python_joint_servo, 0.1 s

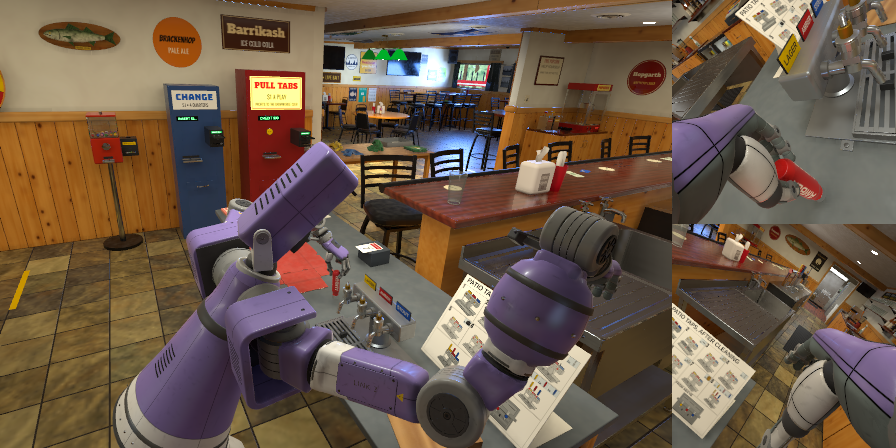R joints 120 62 -25 76 72 -106 -2, 498 -453 522, 21 7 -97, 97 12 22, 96, tips 15 -12 123, 21 106 124, 4 106 125, -12 107 122. L joints 123 73 -110 79 126 -51 -57, 527 399 136, 0 0 -100, -67 74 0, 22, tips 15 -27 124, 25 -63 126, 6 -65 125, -10 -41 58. Torso joints 416. Base. Camera -152 -737 881, 47 80 -38, 87 -49 4
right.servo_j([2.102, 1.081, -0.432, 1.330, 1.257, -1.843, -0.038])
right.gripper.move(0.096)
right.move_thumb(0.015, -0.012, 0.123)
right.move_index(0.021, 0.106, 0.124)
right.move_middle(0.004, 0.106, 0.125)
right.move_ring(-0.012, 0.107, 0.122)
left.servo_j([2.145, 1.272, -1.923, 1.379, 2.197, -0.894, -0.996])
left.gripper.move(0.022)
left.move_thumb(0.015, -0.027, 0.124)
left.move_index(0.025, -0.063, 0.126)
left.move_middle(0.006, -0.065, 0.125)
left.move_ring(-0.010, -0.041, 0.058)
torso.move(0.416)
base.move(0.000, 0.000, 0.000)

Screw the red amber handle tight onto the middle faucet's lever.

left.servo_j([2.145, 1.273, -1.923, 1.379, 2.197, -0.896, -0.996])
left.gripper.move(0.007)
left.move_thumb(0.017, -0.050, 0.117)
left.move_index(0.022, -0.051, 0.122)
left.move_middle(0.006, -0.053, 0.120)
left.move_ring(-0.011, -0.042, 0.057)
